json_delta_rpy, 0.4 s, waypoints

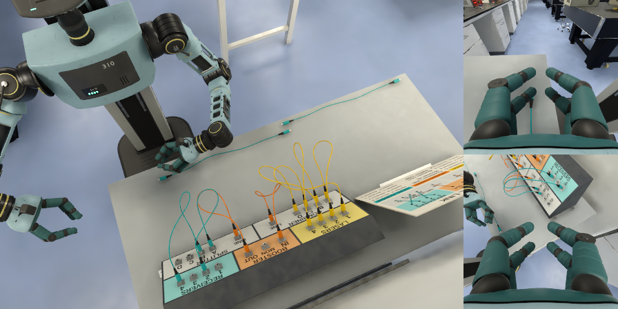R 520 -176 297, 35 62 -70, 87 -50 0, 19, tips 19 -17 131, 19 18 131, -19 18 131, -19 -18 131. L 353 63 83, -6 -94 -34, -100 6 0, 14, tips 19 15 131, 19 -15 131, -19 -15 131, -19 15 131. Base. Camera 819 156 1075, -37 12 -92, 38 93 -3

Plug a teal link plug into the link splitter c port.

{"right": {"position": {"x": 2.4, "y": 5.1, "z": -0.1}, "rotation": {"roll": -0.2, "pitch": 0.1, "yaw": 0.0}, "middle": {"middle_x": 0.0, "middle_y": -0.4, "middle_z": -0.2}, "ring": {"ring_x": 0.0, "ring_y": 0.3, "ring_z": -0.4}}, "left": {"position": {"x": 1.9, "y": 3.9, "z": -1.1}, "rotation": {"roll": -0.2, "pitch": 0.1, "yaw": 0.0}, "grip": 0.13, "thumb": {"thumb_x": 0.0, "thumb_y": 0.2, "thumb_z": 0.1}, "index": {"index_x": 0.0, "index_y": -0.3, "index_z": 0.1}, "middle": {"middle_x": 0.0, "middle_y": -0.2, "middle_z": -0.4}, "ring": {"ring_x": 0.0, "ring_y": 0.5, "ring_z": -0.5}}, "base": {"forward": -5.5, "left": -13.6, "turn_left": 0.0}}
